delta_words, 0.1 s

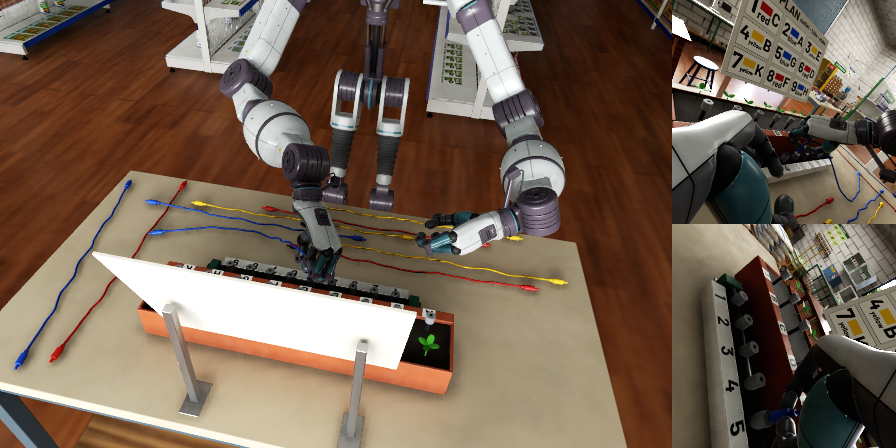R -28 788 709, -30 91 -29, 54 -9 -83, 1, tips 23 38 133, 28 64 135, 9 56 79. L 223 719 794, -77 43 47, 52 -1 85, 13, tips 24 -35 133, 26 -82 135, 9 -55 93. Base. Camera 861, 3 66 75, 100 -4 0

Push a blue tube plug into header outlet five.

R left 1 down 9 near 1 tipaway 0 close 1t503516493i503485491m500500500 L near 1t500501500i500500500m500500500 B500500500
